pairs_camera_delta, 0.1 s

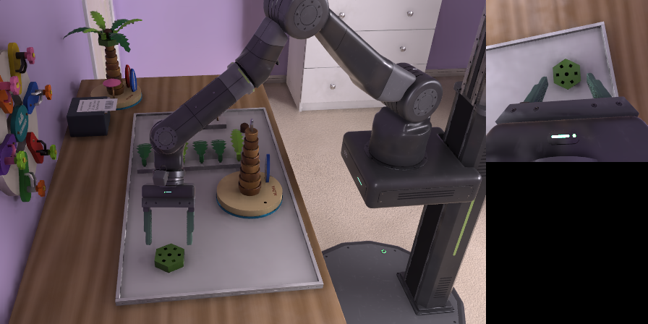R -161 168 1124, -1 100 8, -100 -1 -3, 78. Base. Camera 838, 2 -82 -57

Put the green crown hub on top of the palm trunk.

position x=+0 y=+14 z=+1 | base forward=+0 left=+0 turn_left=+0.0
